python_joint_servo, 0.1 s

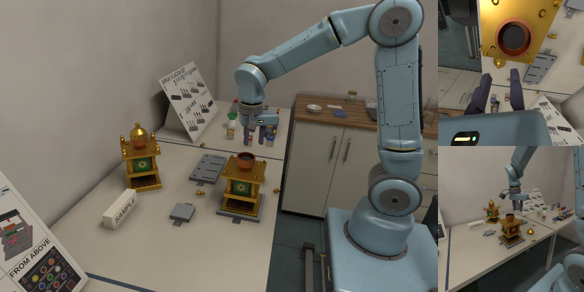R joints 10 10 3 114 -19 66 42, 454 -49 207, -1 0 -100, 91 41 -1, 34. Torso joints 507. Base. Camera 347 725 590, 22 -86 -46, -96 -26 3
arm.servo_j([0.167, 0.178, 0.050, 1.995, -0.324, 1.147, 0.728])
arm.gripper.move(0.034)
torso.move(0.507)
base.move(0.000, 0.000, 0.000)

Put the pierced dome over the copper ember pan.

arm.servo_j([0.257, 0.185, 0.032, 2.029, -0.308, 1.095, 0.465])
arm.gripper.move(0.031)
